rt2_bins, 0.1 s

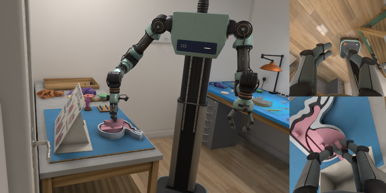R 366 -392 130, 11 9 -99, 97 20 12, 0, tips 0 -8 144, 12 11 147, -12 -2 142. L 443 280 236, 0 0 -100, 0 -100 0, 30, tips 0 24 146, 12 -23 147, -12 -23 147. Base. Camera 1660 158 691, -92 -27 -29, -30 95 8

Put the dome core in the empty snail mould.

0 127 126 123 128 128 128 255 128 128 128 128 128 128 128 128 128 128 128 128 128 128 128 195 128 128 128 128 128 128 128 128 128 128 128 128
